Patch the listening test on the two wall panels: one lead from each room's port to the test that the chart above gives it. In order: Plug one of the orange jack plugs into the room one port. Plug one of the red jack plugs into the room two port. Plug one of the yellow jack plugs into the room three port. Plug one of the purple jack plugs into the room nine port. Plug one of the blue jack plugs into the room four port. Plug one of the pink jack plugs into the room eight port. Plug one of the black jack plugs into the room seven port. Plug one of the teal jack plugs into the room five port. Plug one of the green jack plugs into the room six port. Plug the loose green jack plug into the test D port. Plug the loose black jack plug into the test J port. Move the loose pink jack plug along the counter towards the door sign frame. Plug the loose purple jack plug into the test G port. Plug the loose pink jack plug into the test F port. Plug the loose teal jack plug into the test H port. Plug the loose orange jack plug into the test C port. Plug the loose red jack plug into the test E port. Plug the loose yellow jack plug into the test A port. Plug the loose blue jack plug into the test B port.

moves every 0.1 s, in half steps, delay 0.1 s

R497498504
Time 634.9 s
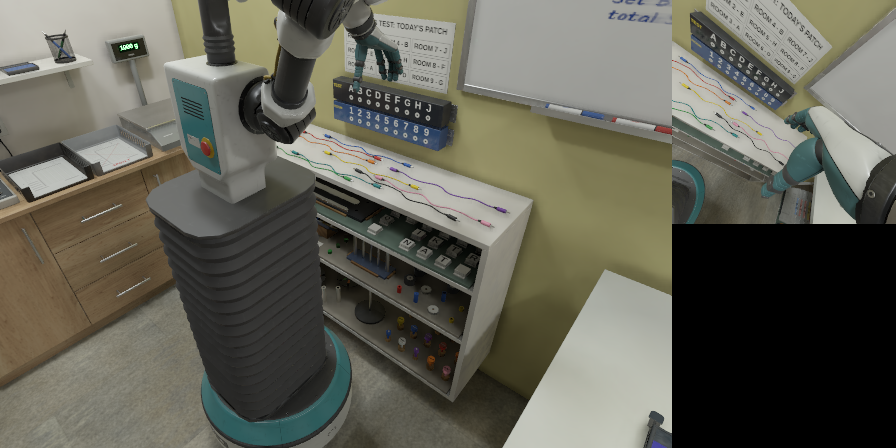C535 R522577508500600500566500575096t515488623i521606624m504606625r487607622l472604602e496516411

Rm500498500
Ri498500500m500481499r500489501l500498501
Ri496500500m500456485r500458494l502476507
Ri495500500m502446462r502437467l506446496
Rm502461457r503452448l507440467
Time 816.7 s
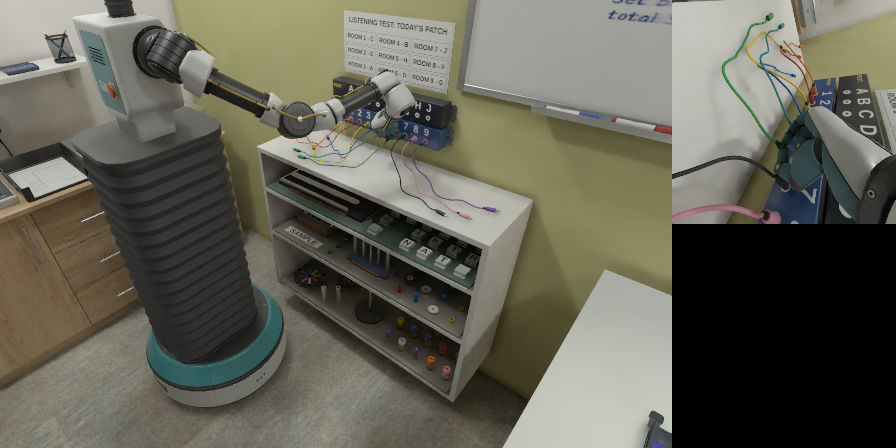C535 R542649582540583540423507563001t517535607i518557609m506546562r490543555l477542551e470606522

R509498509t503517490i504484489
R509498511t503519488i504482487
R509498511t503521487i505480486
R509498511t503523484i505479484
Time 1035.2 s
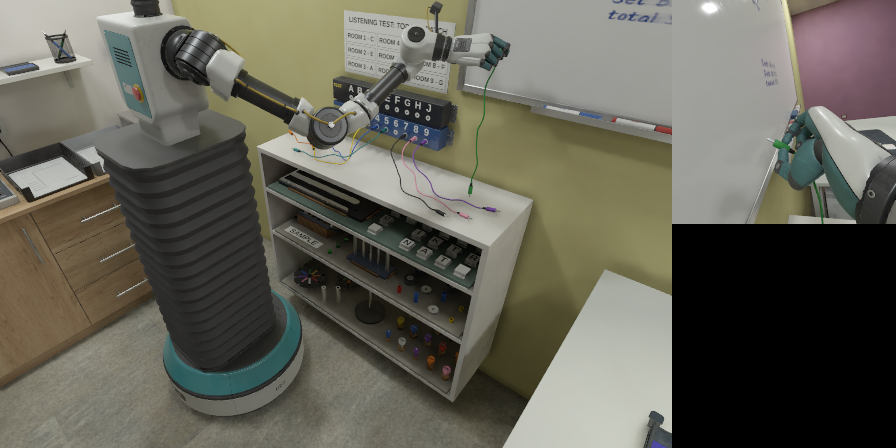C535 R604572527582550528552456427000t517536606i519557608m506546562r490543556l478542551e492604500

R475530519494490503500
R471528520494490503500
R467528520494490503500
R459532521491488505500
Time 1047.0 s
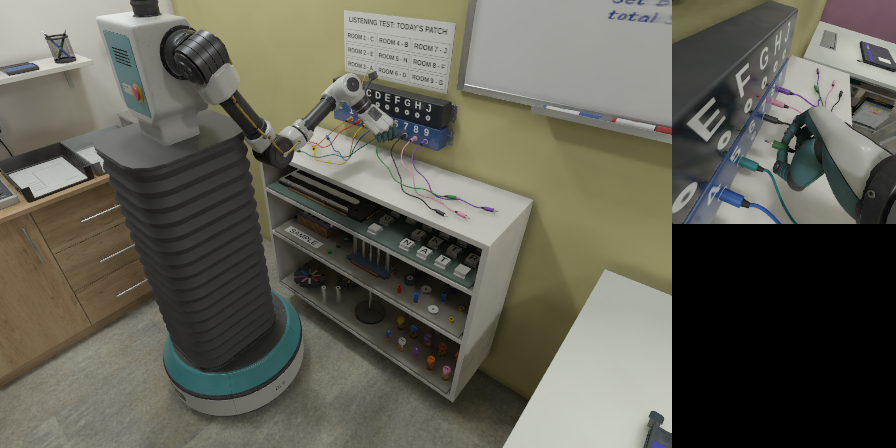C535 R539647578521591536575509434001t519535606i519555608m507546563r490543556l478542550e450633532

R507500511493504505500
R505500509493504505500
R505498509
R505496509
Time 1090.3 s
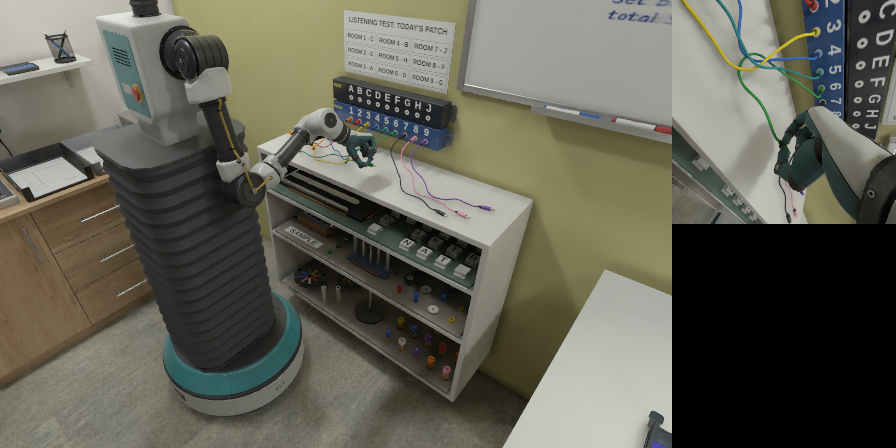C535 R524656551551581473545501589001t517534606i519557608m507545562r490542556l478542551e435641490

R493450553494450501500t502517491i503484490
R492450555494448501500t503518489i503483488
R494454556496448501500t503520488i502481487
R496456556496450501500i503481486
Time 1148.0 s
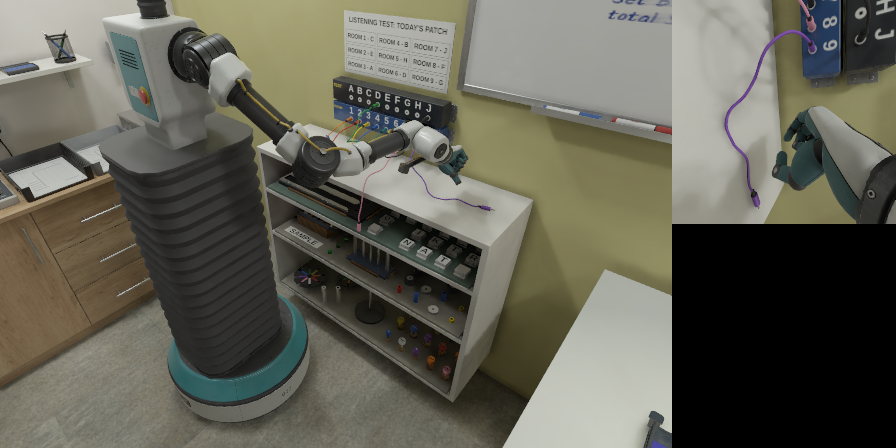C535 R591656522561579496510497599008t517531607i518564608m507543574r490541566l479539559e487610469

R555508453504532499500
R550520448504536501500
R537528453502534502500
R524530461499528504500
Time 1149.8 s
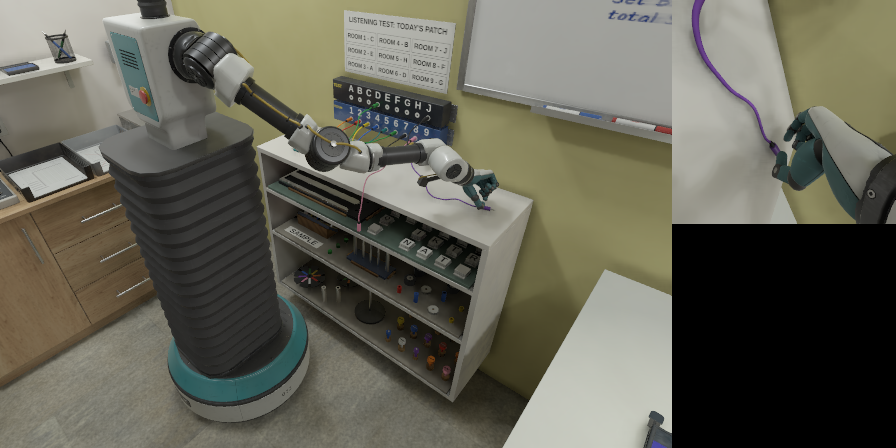C535 R606667505554581476546495589008t517531607i518564608m507543574r490541566l479539559e493610485

R496518499
R494520501
R494514501
R494508501
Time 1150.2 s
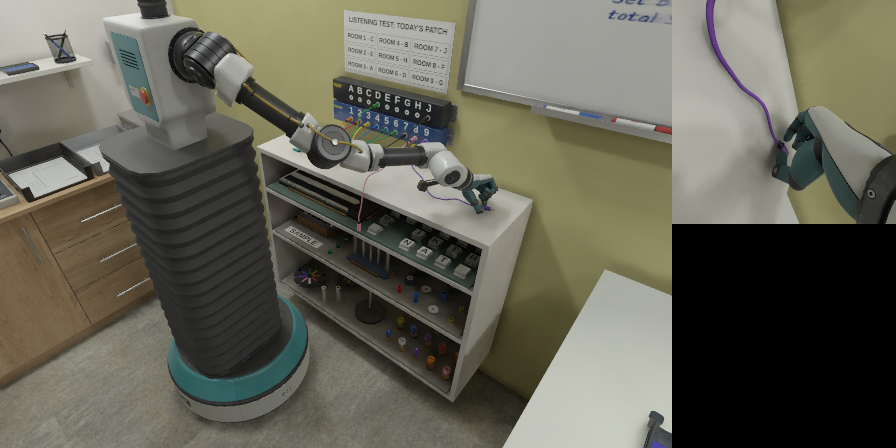C535 R606671505554581476546495589008t517531607i518564608m507543574r490541566l479539559e493610488

R494504501
Rt501499500
hold
Rt502499501
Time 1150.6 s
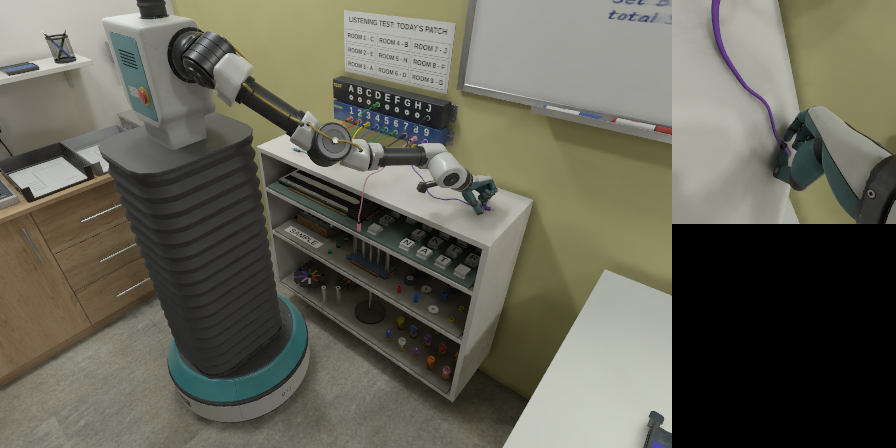C535 R606672505555580476546495589007t516531606i518564608m507543574r490541566l479539559e494610489

Rt502504501i501495500
R494502499
Ri500495500
Rt501502500i500495500
Rt501502500
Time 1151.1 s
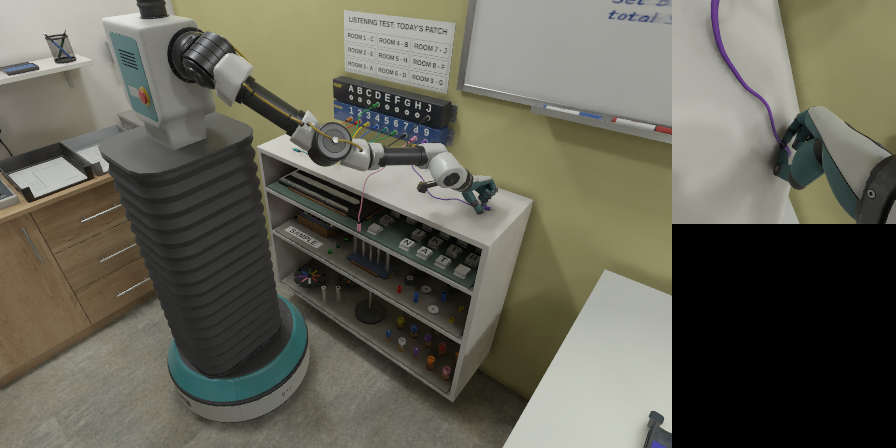C535 R607672505555580476546495589002t517534606i518559608m507543574r490541566l479539559e494609489

Rt501499499i500498499
R494504499500500502500t501503498i501496497m500500498r500500498l500501498
Rt502507497i502493496m500500497r500500497l501500497
Rm500500497l501500497
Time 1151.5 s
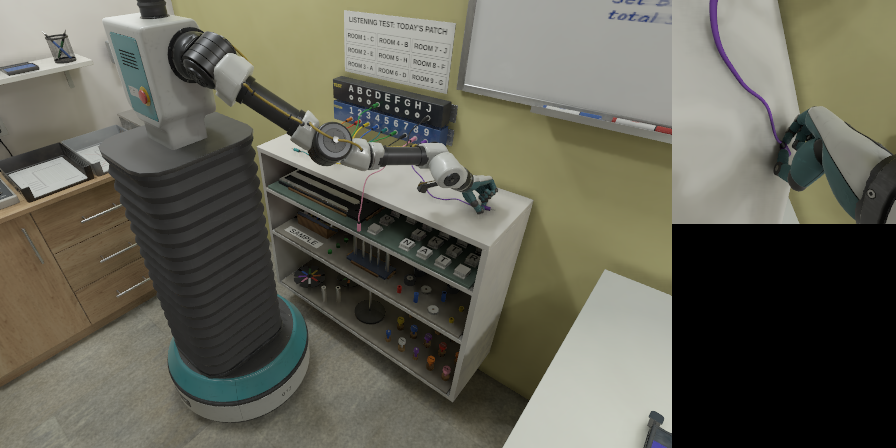C535 R607672505554581477546495589001t517534605i519557607m507543574r490541565l479539559e495609490

Rt501508497i501491497m500500497r500500497l501500497
Rm500500497r500500497
Ri501491496m500500497r500500497l500500498
Rt502508496m500500497r500500497l500500498
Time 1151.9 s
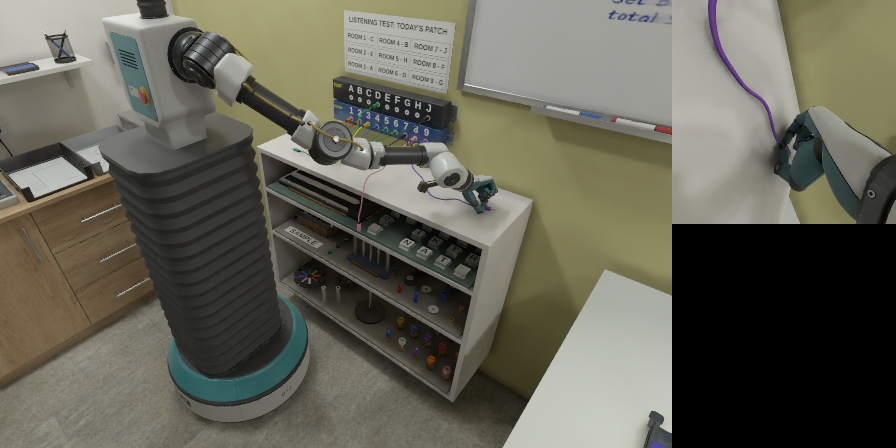C535 R607672505554581477546495589001t517534606i518557607m507543569r490540561l479539555e495609490

R494500501t502510495i502489494m500500497l500501498
R491482505500496502500t503517491i503484490m500500497r499501498
R488458513500490502500t503518489i504482488l500501499
R480434531497480504500t503518489i504483489m500501498r500501498l500501499
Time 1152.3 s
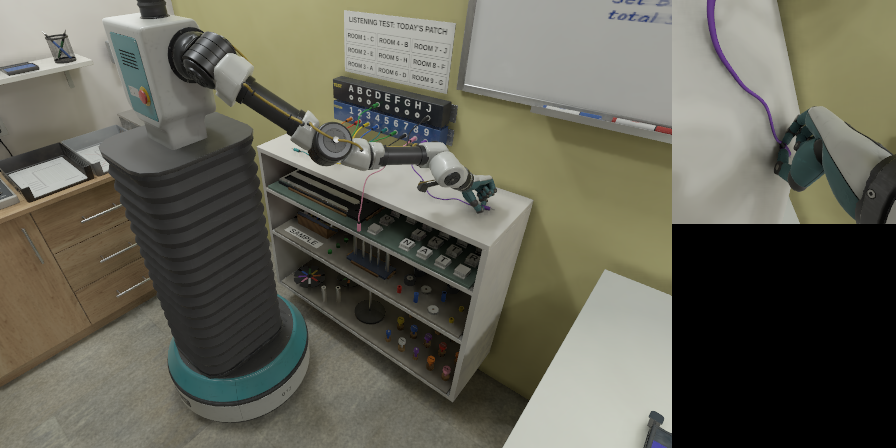C535 R606671505554581477545495589001t517534606i518557608m507543565r490541558l479540553e494609488

R467424550495468507500t502514493i502487493m500501498l500501498
R455414562495460509500t502511495i502490495m500501498r500501498
R446406567494456511500t501513493i502488493l500501499
R438406568493454509500t502515491i502486491r499502499
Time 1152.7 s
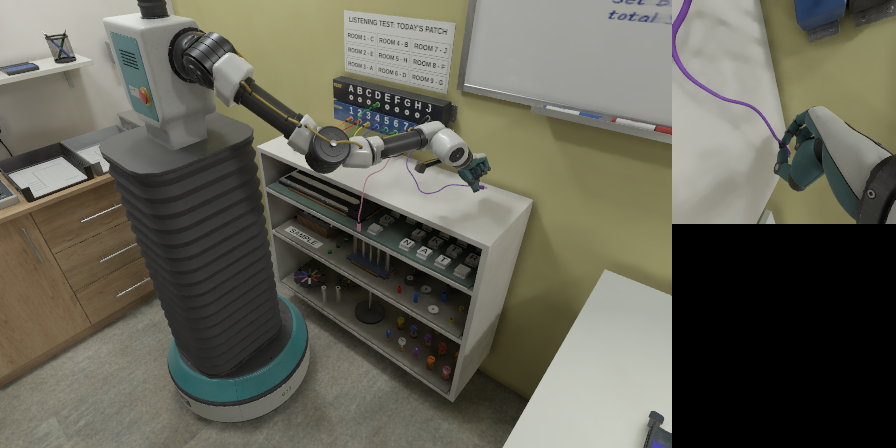C535 R601656515554583486525500597001t517534607i519557608m507545563r490542556l478541551e493608479

R434408566493452507500t502516491i500485490
R428414565495454507500t504517490i500483488r500501500
R424414566497454506500t504518489i502481486
R418422569498454502500t505518489
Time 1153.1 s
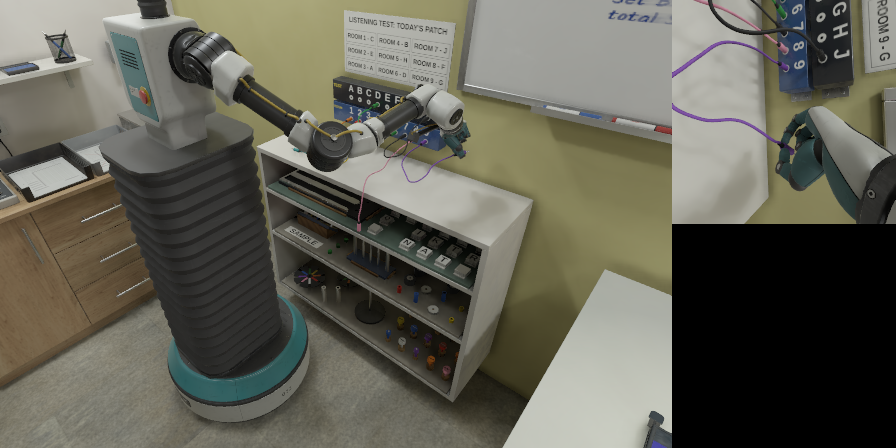C535 R587638530552586500491505599000t516536605i519556609m507545562r490543555l478542550e495603474

R417430571498456500500
R415442577500456498500t505518490
R414454581505454497500
R414472583506454497500
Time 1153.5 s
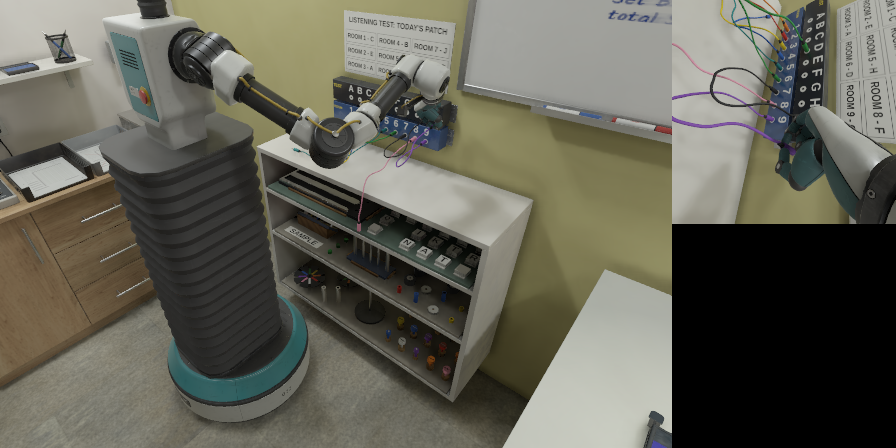C535 R569624546549586515459507591000t516536605i519556608m507545562r490543556l478542550e496602475

R416488583506456497500
R427506573505462495500
R439518560505470497500
R460522543504480499500
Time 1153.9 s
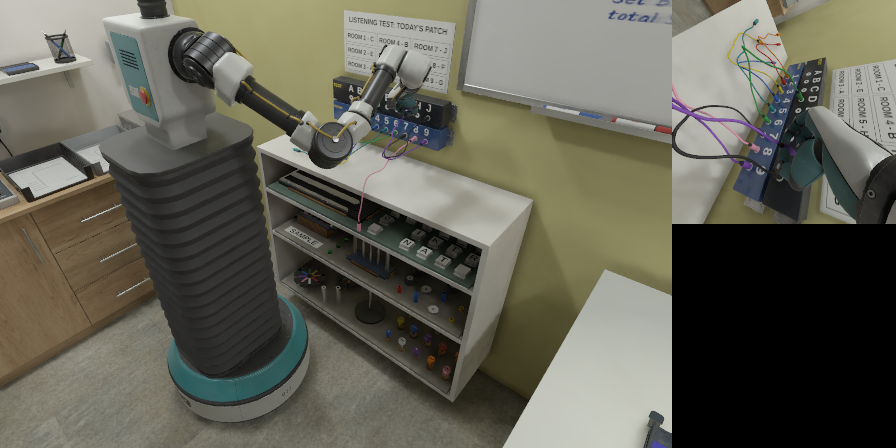C535 R552621564545583534433506574000t516536605i519556608m507545562r490543556l478542550e494608484

R476520529502486498500
R489516519t504514493i503485489
R497508510t504509496i502489492m500501499r500500499
R499500504500498500500t504507497i502491494
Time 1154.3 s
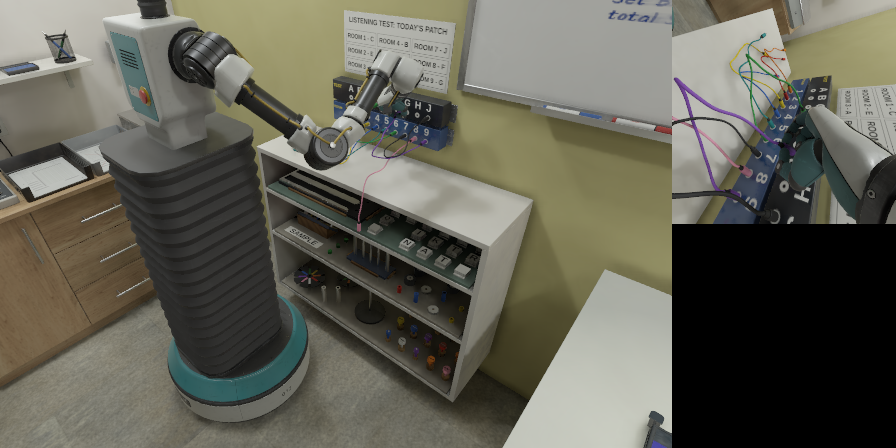C535 R546626571541582540425506566000t516536605i519556608m507545562r490543556l478542550e491613491

hold
Rm500500501
R496498499
hold
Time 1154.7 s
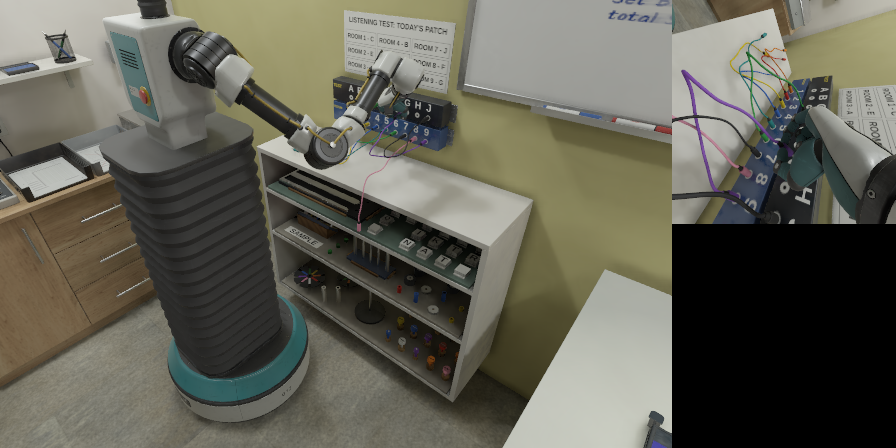C535 R547627572541582540424505565001t519535606i521556608m507546562r490543555l478542550e491613492

hold
R498496500
R498498500
hold
hold
R498496500
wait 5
R503500506498504502500i500490493r500500501
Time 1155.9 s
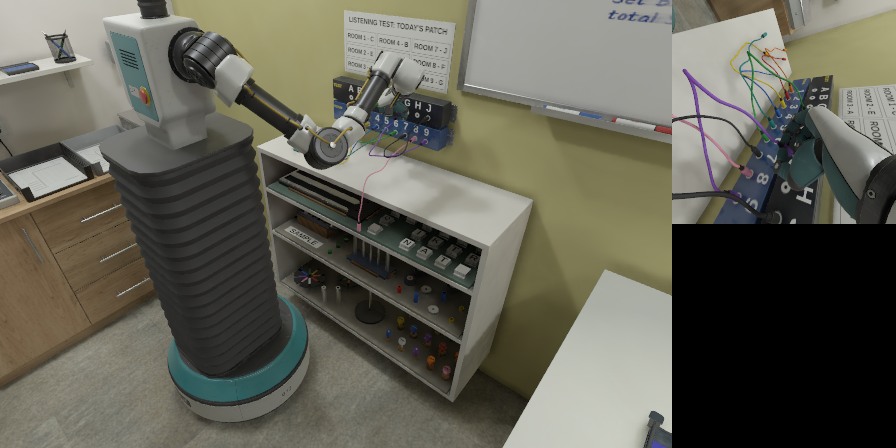C535 R547627572541582540425505565001t519535606i521556608m507546562r490543555l478542550e491613492

R508506513495508505500
R510508516495508505500
R510504514495506503500
R507500511
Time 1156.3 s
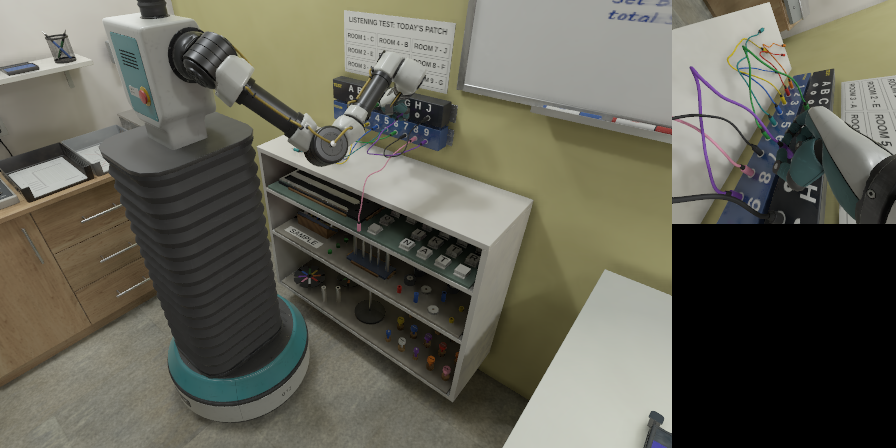C535 R549629574540584537427505568001t519534606i519556608m507546562r490543556l478542550e491614497

R503496508
R503494506
R503494506
R501494506t500510495i502491494
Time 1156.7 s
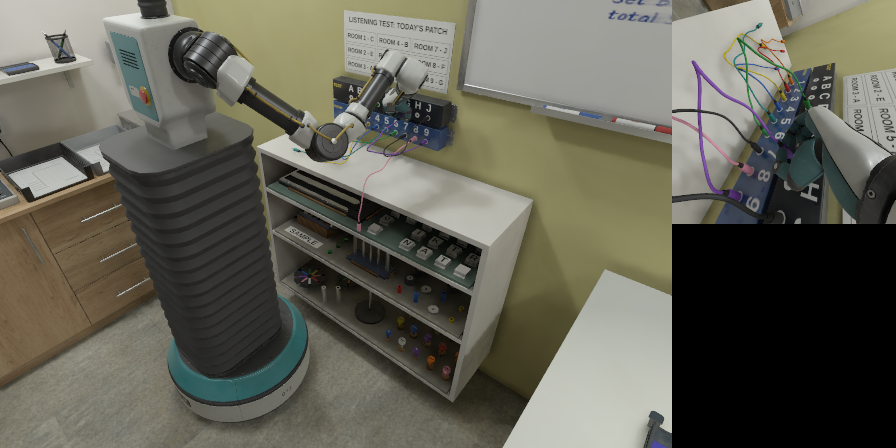C535 R551629576540585535428505569001t520534606i519556608m507546562r490543556l478542550e491614501

hold
Rt499512494i502489493
Rt499514493i502487492
Rt499516491i502486490
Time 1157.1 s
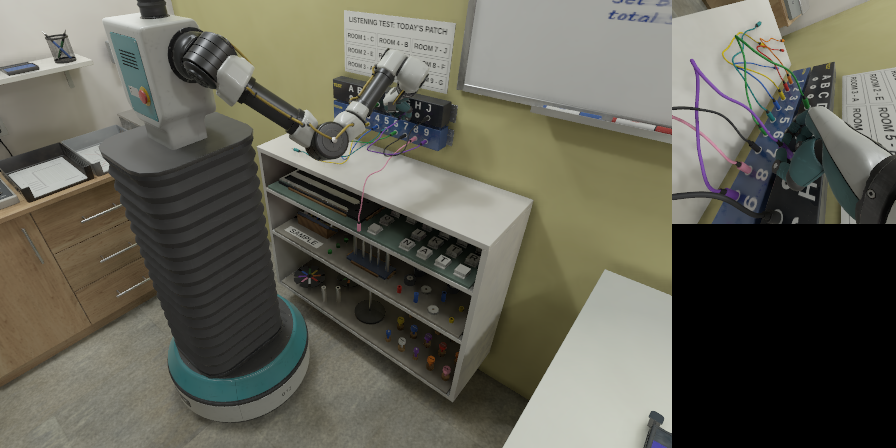C535 R551629576540585535428505569001t520535606i520556607m507546562r490543556l478542550e492613503

Rt500518490i502484489
Rt501520488i503482487
R498496500i504481486
R491494491
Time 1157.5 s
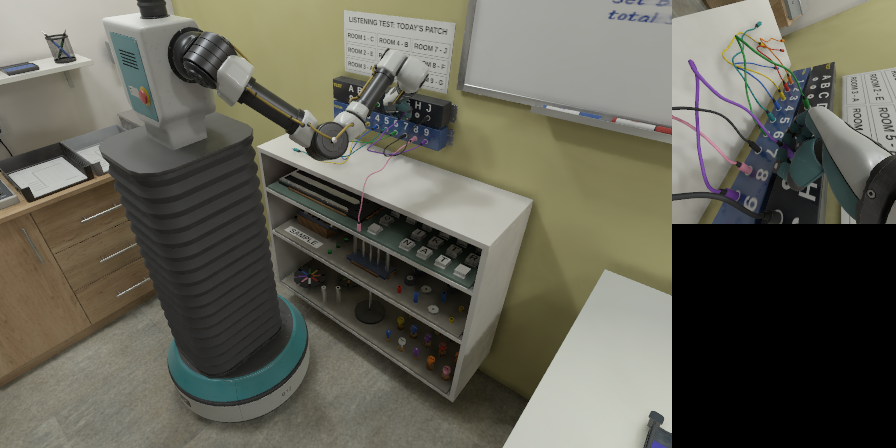C535 R551629576540585535428505569001t519535606i519556607m507546562r490543556l478542550e492613503

R482494483
R482494483t500517490i503484489r499500499
R486494488t500512494i503488493m500500499r499501499
R493494495500500502500t499509495i502491494
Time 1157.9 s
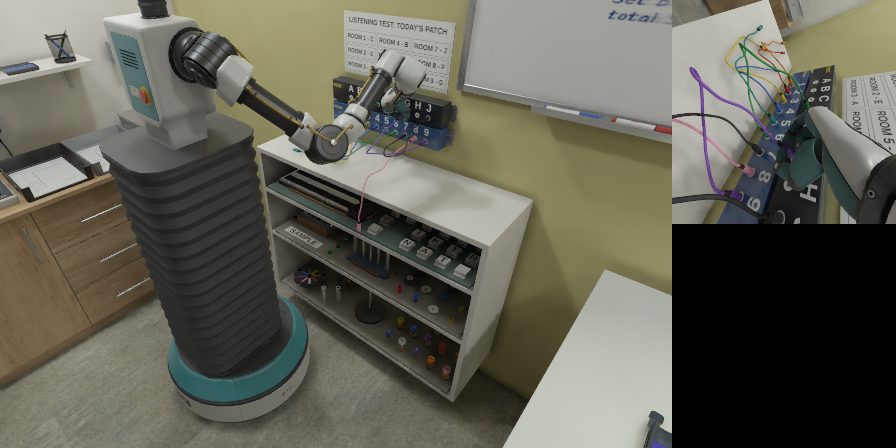C535 R549629574540585535428505569001t519535606i519556607m507546562r490543556l478542550e491614498

hold
hold
hold
hold
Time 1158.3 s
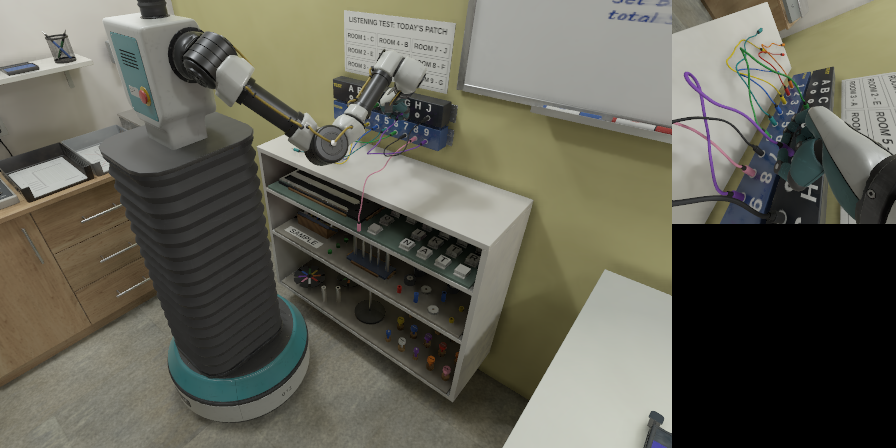C535 R548628573539585535428505569001t517535606i521556608m507546562r489544555l478542550e491614497

hold
hold
hold
R498498502498506500500
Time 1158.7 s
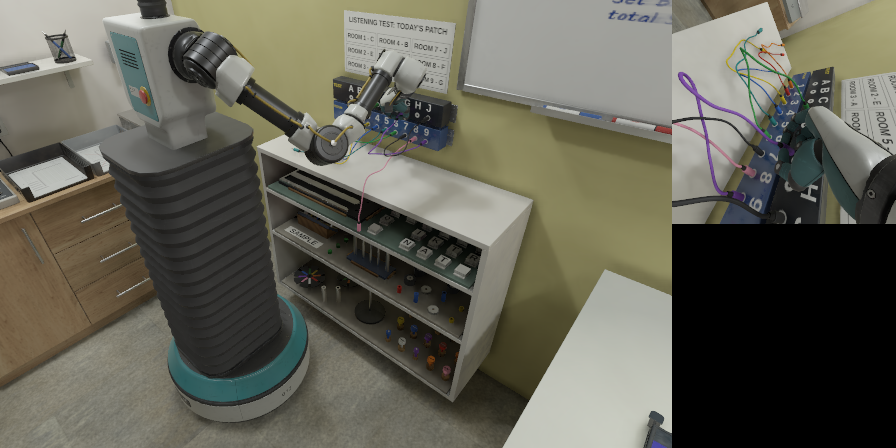C535 R548628573539585535428505569000t517535606i521556608m507546562r489544555l478542550e491614497

R500502502495512503500t502508497m500500501r500499500
R499502504495514503500
R500500502495512503500
R498498502
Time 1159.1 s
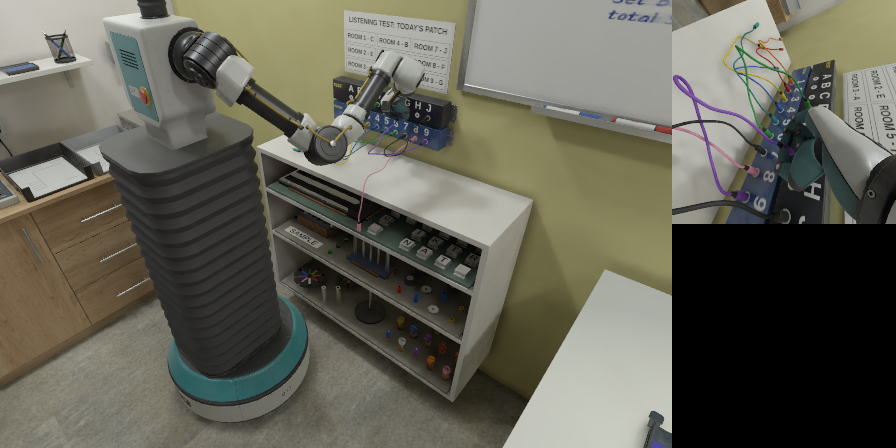C535 R549629573540587530433505574000t517535606i521556608m507546562r490543555l478542550e491615499

R498498500500504500500
R498498500
hold
hold
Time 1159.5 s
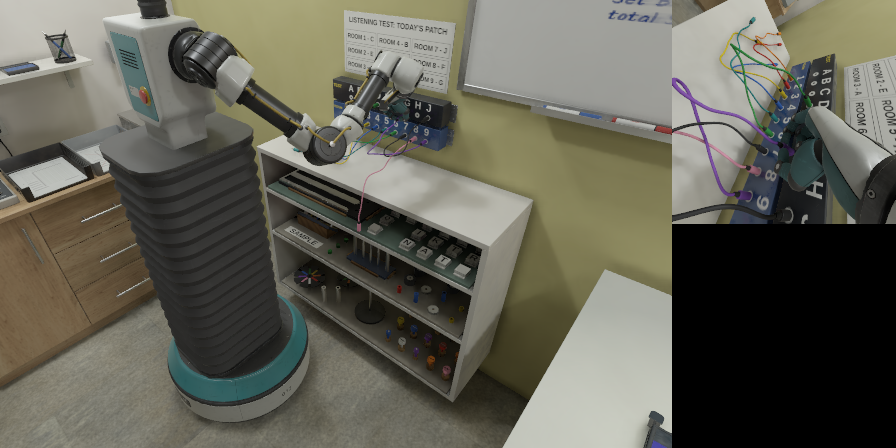C535 R549630573540587528436505576000t517535606i521556608m507546562r490543555l478542550e490615499

R501496506
R503496508498498502500
R503496508
R503496506500500500500
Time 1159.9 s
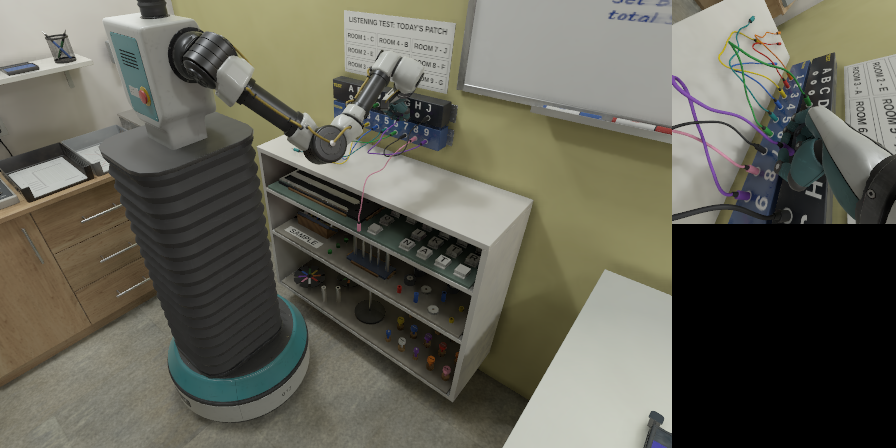C535 R550630574540588528435505576000t517535606i521556608m507546562r490543555l478542550e490615502

R503494506
R501494506
R501496504t503509496i500489492
R501496504t503512495i500487491
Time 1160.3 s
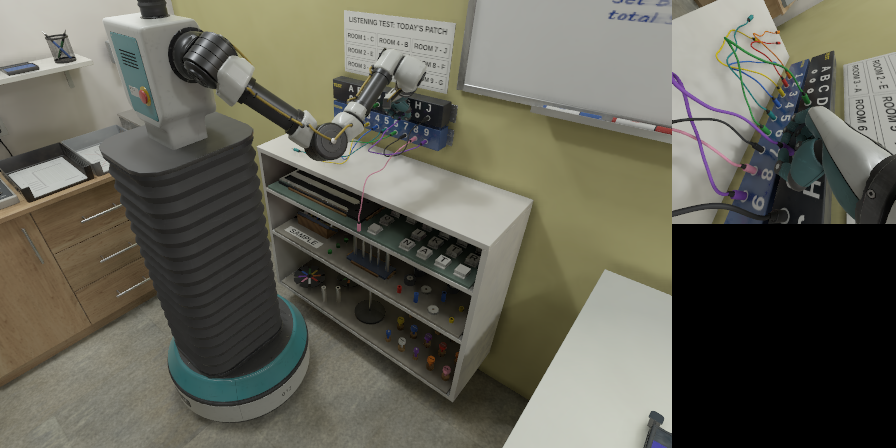C535 R551630576540588528435505576000t517535606i521556608m507546562r490543555l478542550e491614504

Rt503514493i500485489l500500501
Rt503516492i500484488
Rt504518490i502482486
Rt504520489i503480485
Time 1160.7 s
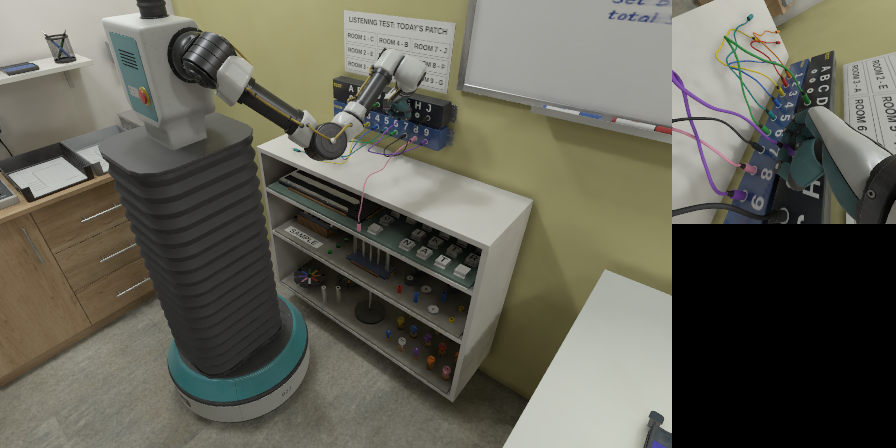C535 R551630576540587528435505576000t518536606i520556608m507546562r490543555l478542550e491614504

Rt504519489
hold
R500494502
R493494493498500500500
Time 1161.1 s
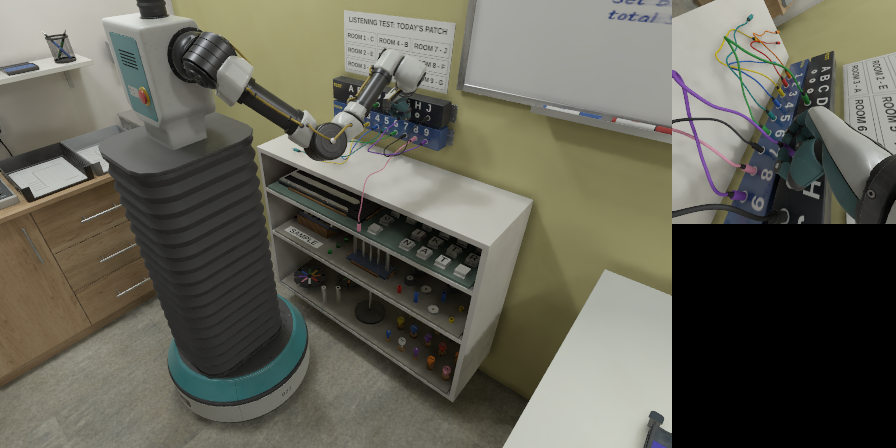C535 R551630576540587528435505576000t518536606i519556608m507546562r490543555l478542550e491614504

R484492484498498500500
R482494483t503517491i504482486
R487492488500496500500t502513494i503486490m500500499r500501499
R493494495t501508497i502490493l500500499
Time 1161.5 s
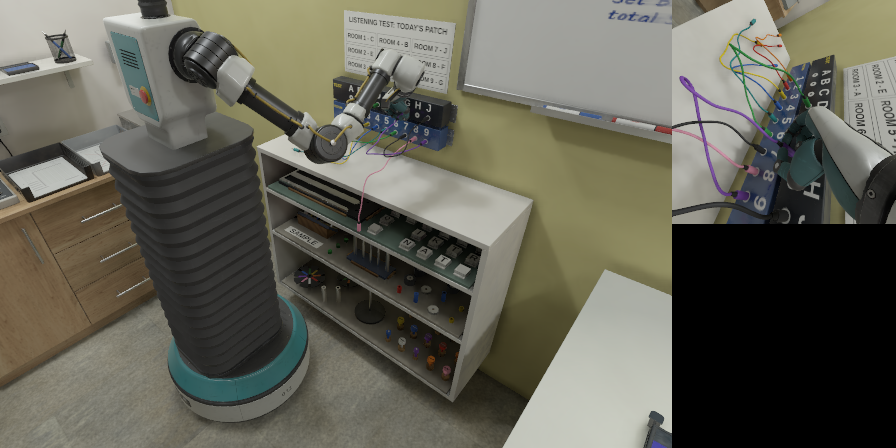C535 R549629574540587528434506575000t519536606i519556608m507546562r490543556l478542551e491615500

hold
hold
Rm500500501r500500501l501500501
R496496499
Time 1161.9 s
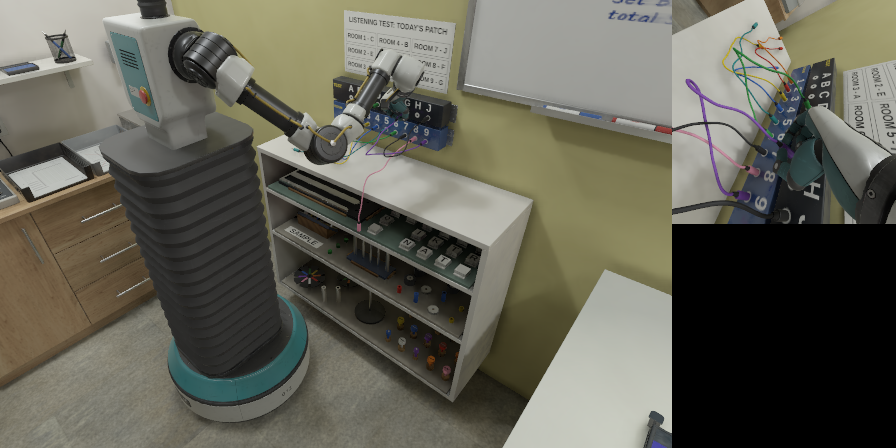C535 R548629573539587529433506574001t519535607i519556608m507546562r490544555l478542550e491614499

hold
hold
hold
hold
hold
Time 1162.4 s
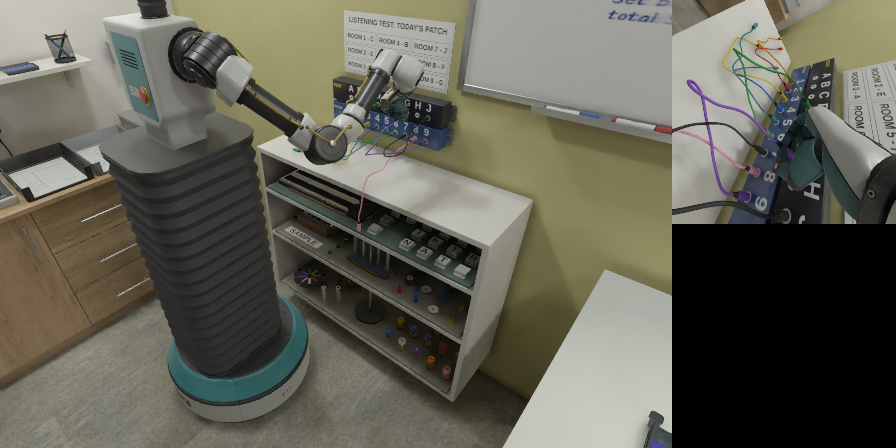C535 R548629573539587529433506574001t519535607i519556608m507546562r490543556l478542551e491615499

hold
R490486483500498502500
R487474464497496504500
R494464441495490507500
R500460425492480511500
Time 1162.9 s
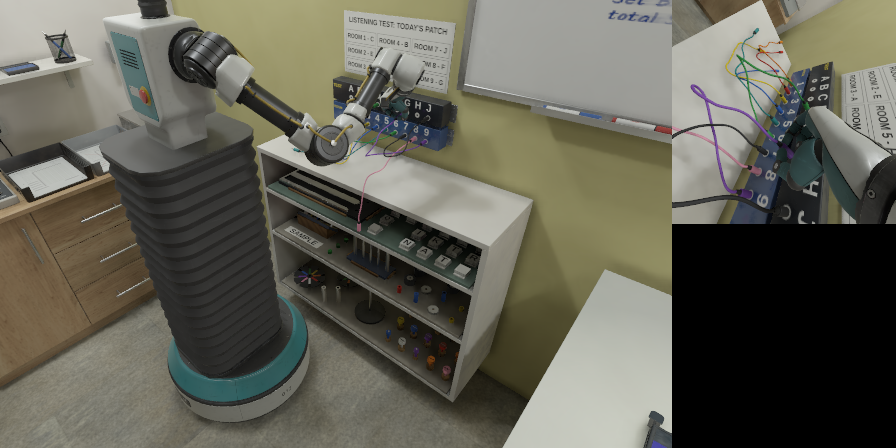C535 R547627569538588528432505573001t519535607i519556608m507546562r490543556l478542551e492613494

R494460412488474511500t500511495i503488492
R483468407486472510500t500513493i503487490
R475486406488472513500t500515492i503485489
R472510409490474515500t501517490i504483487
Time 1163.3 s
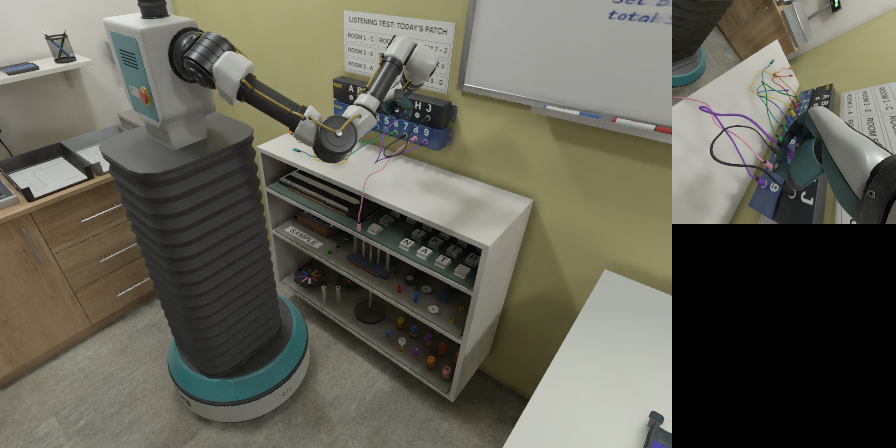C535 R546619551526593527420505560001t519535607i519556608m507546562r490543556l478542551e498601480

R478546428494484515500t501519488i504482485
R489574448498494516500t501520488i504481485
R511584461501508510500t501518489i504482486
R531582464501518506500t501516491i504484488
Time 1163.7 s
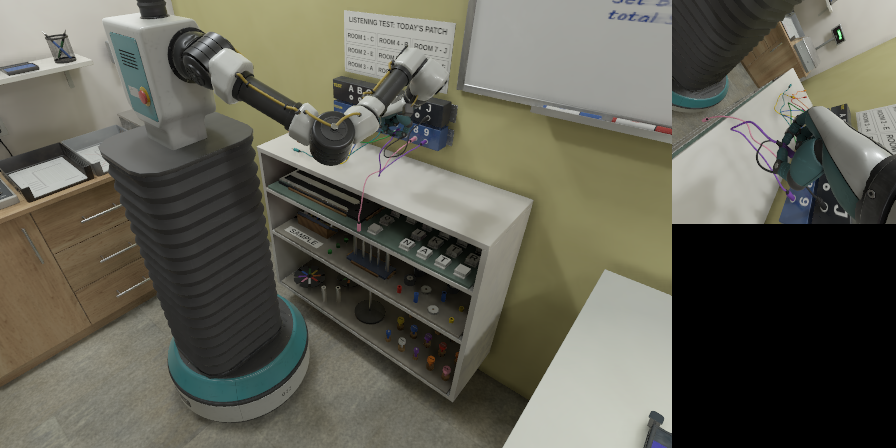C535 R541628535513596525413498550000t519535606i519556608m507546562r490543556l478542551e496596468

R539570451497524504500t500511494i503487491m500500499r500500499l500500499
R541558437492526501500t500510495i503488492
R541554435490528501500t500513493i503487490
R540552447492532501500t500511495i503488492
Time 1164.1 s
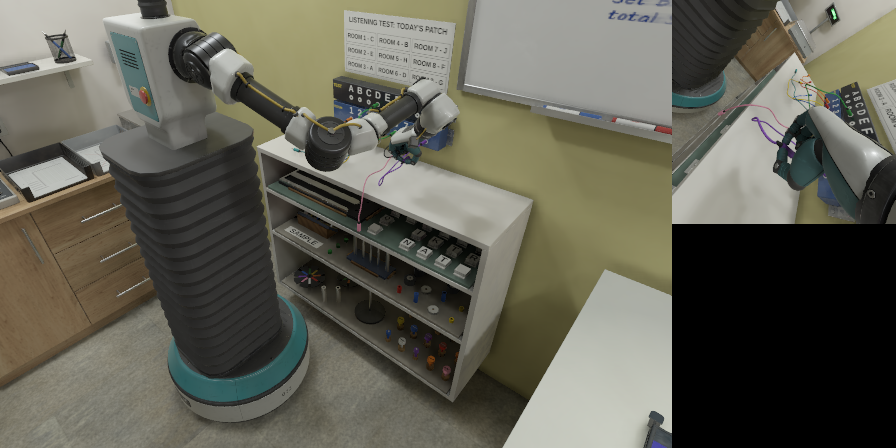C535 R550645524513597521423496563001t519535606i519556608m507546562r490543555l478542550e494598465

R538548461494536499500t500513493i503487490m500500501l500500501
R538542475496536497500t500515492i503485489
R536534487501536496500t501517490i504483487
R535528495503536496500t501519489i504481485l501500500
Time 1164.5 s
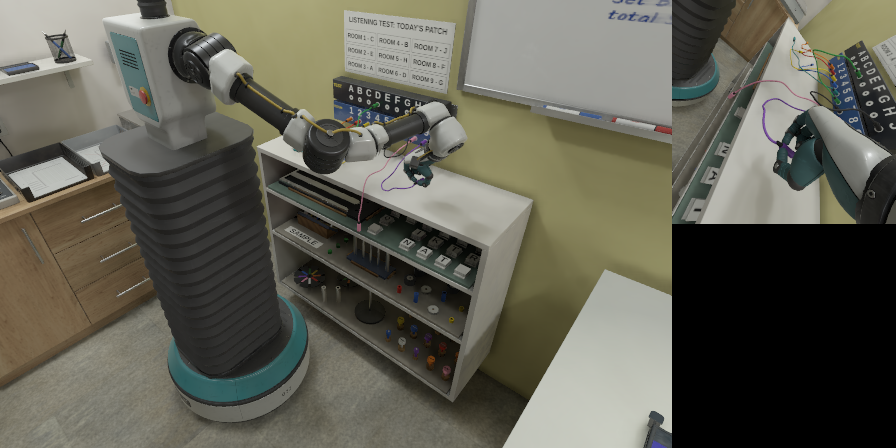C535 R559656515517598513441499581000t519535606i519556608m507546562r490543555l478542551e493599465

R536526499503536496500t501520488
R536522505505534497500
R533520509507534495500
R529518506507530495500
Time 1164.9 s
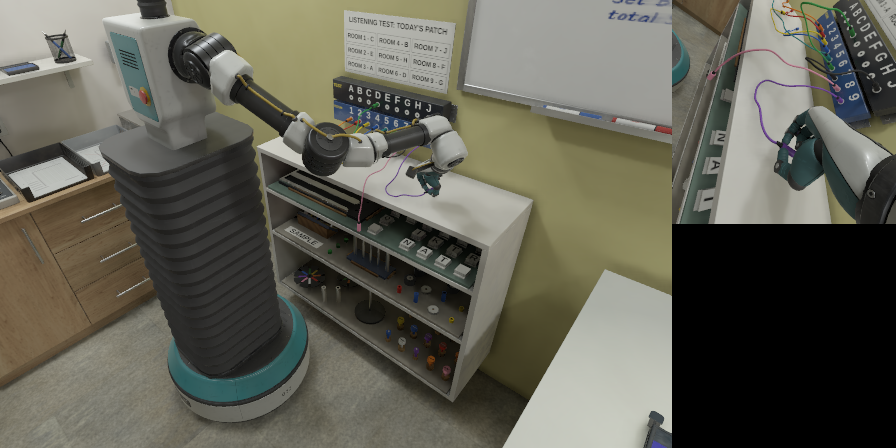C535 R568663514522597511465498594000t518536606i519556608m507546563r490543555l478542550e493602467

R520526505505522497500
R509532505502512498500t502517491i504482486
R504530503t501513494i503485489m500500499
R500518502t501508496i502490493
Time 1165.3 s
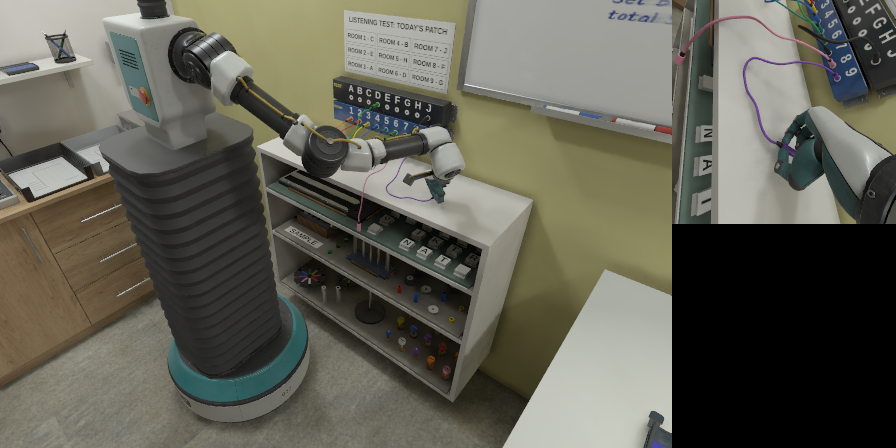C535 R573669515526596510481495598000t517536606i519556608m507546563r490543555l478542550e492605471

R496506501t500503499i500496498
Rt500499500i500501500m500500501
R496498499t500497501i500503500
Rt500495501i500505500
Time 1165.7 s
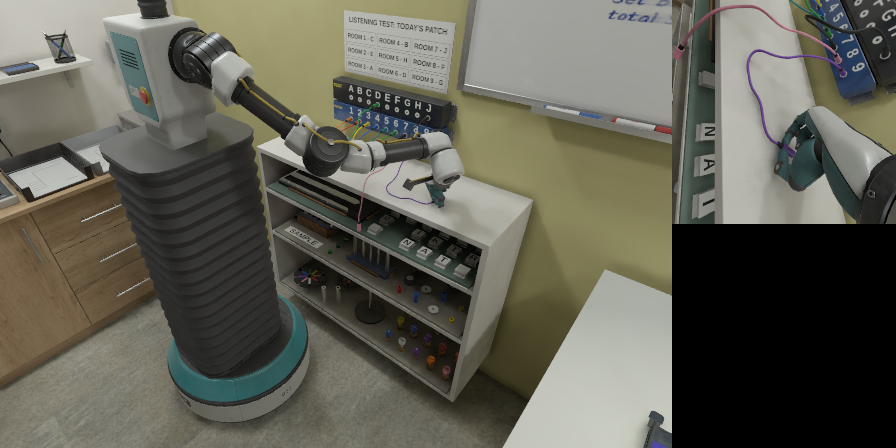C535 R573672515526596510481495598002t517534606i518557608m507546562r490543555l478542550e492606473

Rt500493500i499508499m500499505r500498504l500498503
Rt501493500i499508499m500499506r500499503l501497504
Rt501494500i499504500m500500506r500498506l500499504
Ri500500501m500500506r500499503l500499503
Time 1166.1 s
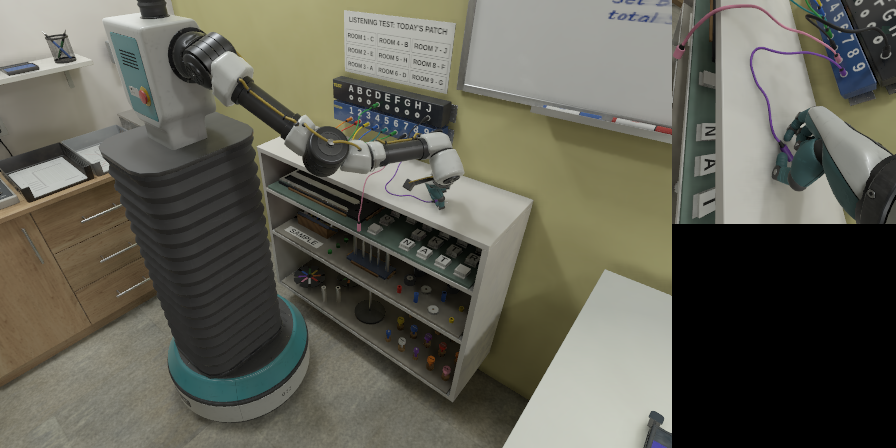C535 R573672515526596510481495598012t517528606i518565607m507545567r490542558l478540553e492606473

Rm500499505
Ri500499500r500500502l501500502
Rt500500501l501500502
Rt500501500i500498499r500499504l501500503
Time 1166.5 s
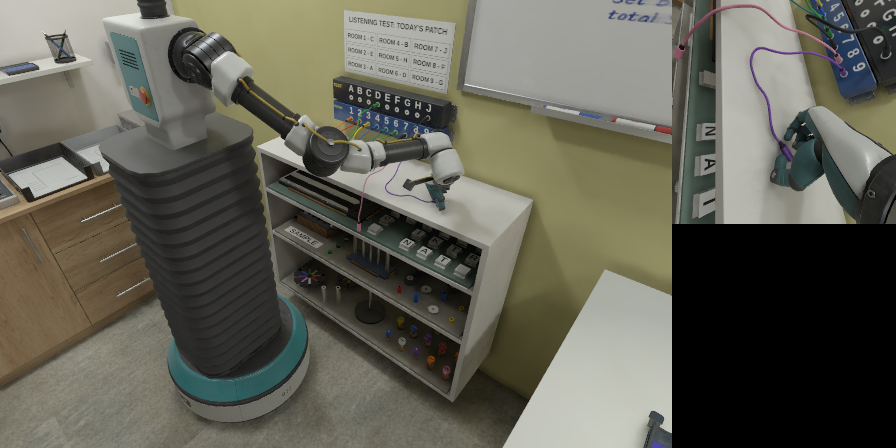C535 R573672515526596510481495598014t517525606i518565608m507544573r490541562l478539557e492606473

R496492499t500506498i501494497m500500498r500500501l501500500
R498472500500502500500t500508498i501493497m500500497r500500497l501500497
R500452502500504500500t500501501i500503501m499500501r500500502l500500501
R505448507497518506500i499506502r500500502l500500502
